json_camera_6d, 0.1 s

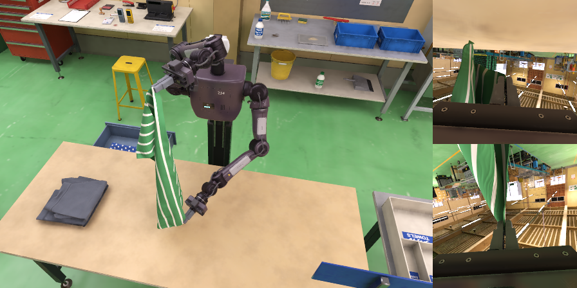R -197 -184 958, -69 58 -43, 71 44 -54, 2. L -161 387 1475, -60 71 -36, 79 45 -42, 2. Base. Camera 2217, 1 -70 -72
{"right": {"position": [-0.197, -0.184, 0.958], "rotation": [0.126, 0.682, 0.721, 0.713, 0.443, -0.543], "gripper": 0.002}, "left": {"position": [-0.161, 0.387, 1.475], "rotation": [0.140, 0.540, 0.830, 0.789, 0.445, -0.423], "gripper": 0.002}, "base": [0.000, 0.000, 0.000]}

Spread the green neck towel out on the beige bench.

{"right": {"position": [-0.195, -0.184, 0.958], "rotation": [0.122, 0.682, 0.721, 0.713, 0.446, -0.542], "gripper": 0.000}, "left": {"position": [-0.160, 0.387, 1.475], "rotation": [0.138, 0.541, 0.830, 0.788, 0.448, -0.423], "gripper": 0.000}, "base": [-0.006, -0.031, -0.011]}
